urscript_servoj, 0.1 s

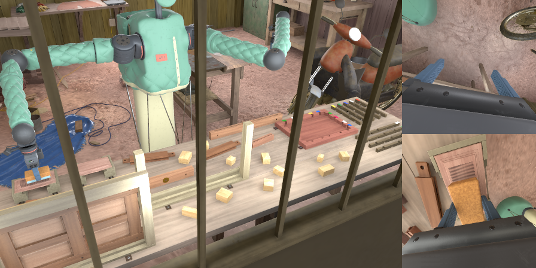R joints 63 98 -79 96 92 -73 -87, 520 -837 86, 0 1 -100, -100 8 0, 54. L joints 87 15 80 124 87 101 41, 247 766 285, 0 0 -100, 0 100 0, 110. Torso joints 669. Base. Camera 1906 -812 1038, -73 43 -54, 51 86 0
servoj([1.0916, 1.7132, -1.3865, 1.6778, 1.6126, -1.2680, -1.5252]) # right
rq_move(130) # right
servoj([1.5135, 0.2615, 1.3935, 2.1581, 1.5112, 1.7660, 0.7212]) # left
rq_move(0) # left
set_torso([0.669])
set_base([0.000, 0.000, 0.0000])

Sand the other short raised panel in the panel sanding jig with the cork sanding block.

servoj([1.0800, 1.7068, -1.3949, 1.6399, 1.6160, -1.2487, -1.5566]) # right
rq_move(153) # right
servoj([1.5128, 0.2619, 1.3950, 2.1574, 1.5124, 1.7652, 0.7218]) # left
set_base([0.000, 0.000, -0.0001])
